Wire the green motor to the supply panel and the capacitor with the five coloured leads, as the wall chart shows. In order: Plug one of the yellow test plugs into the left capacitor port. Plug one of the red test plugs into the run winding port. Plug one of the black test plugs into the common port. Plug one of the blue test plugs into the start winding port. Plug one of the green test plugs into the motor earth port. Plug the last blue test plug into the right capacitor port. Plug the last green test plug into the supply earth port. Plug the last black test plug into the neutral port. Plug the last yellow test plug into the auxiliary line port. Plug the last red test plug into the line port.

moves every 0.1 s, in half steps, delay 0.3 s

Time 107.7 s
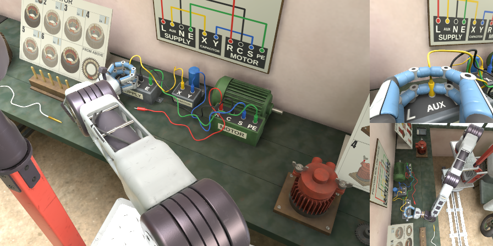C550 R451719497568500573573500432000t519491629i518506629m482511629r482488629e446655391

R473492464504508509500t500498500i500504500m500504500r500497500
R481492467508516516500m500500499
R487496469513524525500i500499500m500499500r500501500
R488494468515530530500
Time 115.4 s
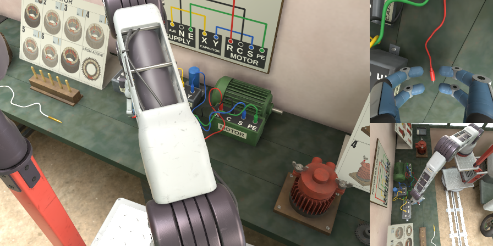C550 R459731460500600500496500400027t519479631i518521631m482521631r482479631e474596401

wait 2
R500526500500498500500t500505500i500496500m500496500r500504500
R500550500500496500500t500506500i500495500m500495500r500505500
R500560500500496500500i500495500m500495500r500505500
R500546500t500503500i500495500m500495500r500505500
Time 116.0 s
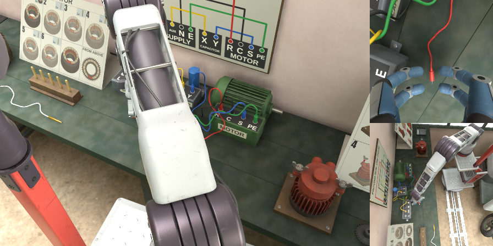C550 R459732460500600500500500400027t519479631i518521631m482521631r482479631e474597401

R501530502t500502500i500495500m500495500r500505500
Rt500502500i500495500m500495500r500505500
R501500502t500503500i500495500m500495500r500505500
Rt500503500i500495500m500495500r500505500
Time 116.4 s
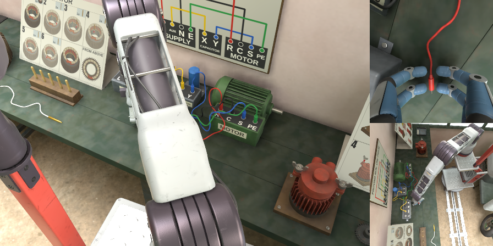C550 R459742459500600500502500400014t519485631i518515631m482515631r482485631e473605403

Rt500504500i500495500m500500499r500500499
Rt500504500i500495500m500500499
Rt500504500i500495500
Rt500504500i500494500
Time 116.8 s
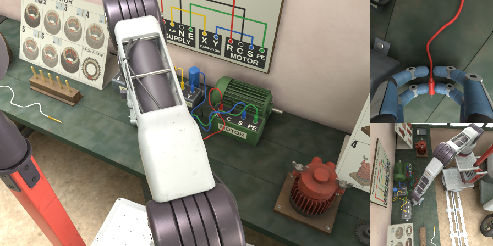C550 R459742460500600500502500400005t519489631i518510631m482512632r482488632e473605403

Rt500505499i500494499
Rt500501499i500498499
Rt500507494i500488492m500489494r500511495
Rt500514489i500479484m500480487r500520488
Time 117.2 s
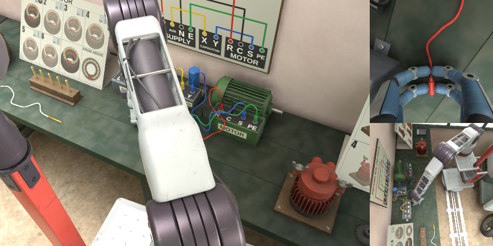C550 R459742460500600500502500400000t519492632i518507632m482513631r482487630e474605403

R500502500t500518485i500473477m500474481r500525481
Ri500474478m500476482r500524482
Rt500517487
Ri500475479m500477483r500524483
